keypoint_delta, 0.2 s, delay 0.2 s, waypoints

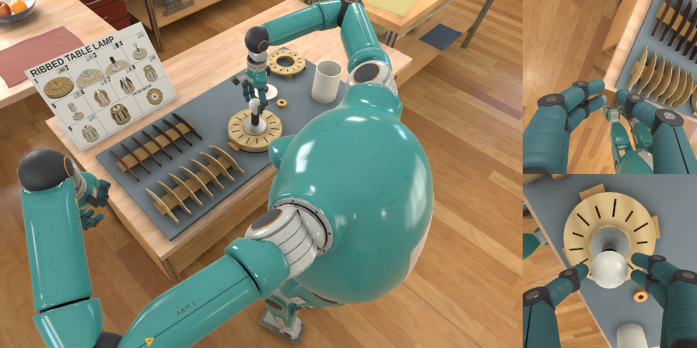R -1 791 864, -2 100 -1, -48 0 88, 51, tips 0 -35 146, 12 33 146, -12 33 146. L -342 657 375, -9 96 28, 41 -22 89, 12, tips 0 15 146, 12 -14 147, -12 -14 147. Base. Camera 953, 2 81 59, 100 -2 0

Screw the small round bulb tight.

R499501501541500547461498449t500499500i500500500m500500500 L500500500498501496502499504t500500500i500500500m500500500 B500500500
